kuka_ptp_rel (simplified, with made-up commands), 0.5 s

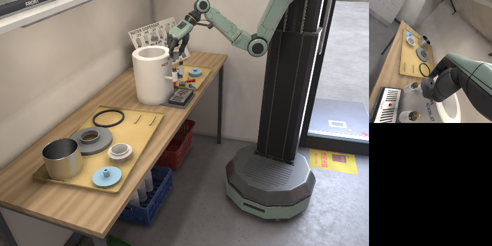R joints 68 14 117 25 -90 -46, 375 -464 1086, 6 -27 -96, 95 -28 14, 19, tips 20 29 149, 20 81 150, 8 54 76, -13 52 68. Torso joints 772. Base. Camera 1676 371 1683, -71 -44 -55, -50 86 -4

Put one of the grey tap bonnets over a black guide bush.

PTP_REL {A1 -1.71, A2 -0.83, A3 -2.37, A4 -1.08, A5 3.44, A6 -0.16}
GRIP(4.1)
